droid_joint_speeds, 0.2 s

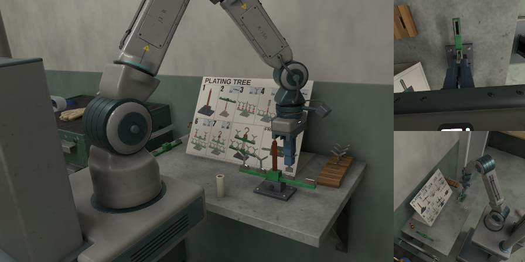R joints 10 29 -25 121 21 34 40, 421 -217 106, -1 0 -100, -100 0 1, 4. Torso joints 586. Base. Camera -352 -545 477, 73 60 -32, 61 -79 -8

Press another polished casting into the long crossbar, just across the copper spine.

[0.07, 0.10, 0.07, 0.03, 0.08, -0.12, -0.08, 1.00, 0.000, 0.000, 0.000, 0.00]
